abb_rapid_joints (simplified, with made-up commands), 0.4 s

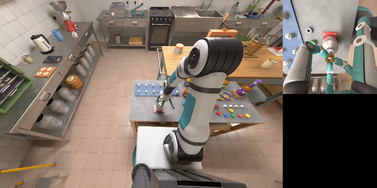R joints 0 25 131 -1 24 -125, 446 1 159, 0 0 -100, -58 81 0, 22, tips 0 -19 131, 103 -33 138, 11 16 131, -11 15 131, -102 -33 138. Torso joints 805. Base. Camera 13 190 929, 55 2 -83, 3 -100 0
MoveAbsJ [0.0,25.1,131.0,-0.5,23.8,-125.0], v10, fine, tool0;
g_MoveTo 22.4;
Set_thumb [0.0,-19.2,131.4];
Set_index [102.7,-33.2,138.0];
Set_middle [11.3,15.7,131.3];
Set_ring [-11.4,15.3,131.3];
Set_little [-102.2,-33.1,138.3];
Set_torso [805.2];
Set_base [0.0,0.0,0.0];

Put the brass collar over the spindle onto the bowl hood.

MoveAbsJ [-2.2,25.1,131.0,0.6,23.9,-126.4], v50, fine, tool0;
g_MoveTo 18.8;
Set_thumb [0.0,-18.2,130.8];
Set_index [102.8,-33.4,137.9];
Set_middle [10.3,14.7,131.3];
Set_ring [-10.3,13.8,130.3];
Set_little [-102.2,-33.1,138.4];
Set_base [0.1,0.0,0.0];
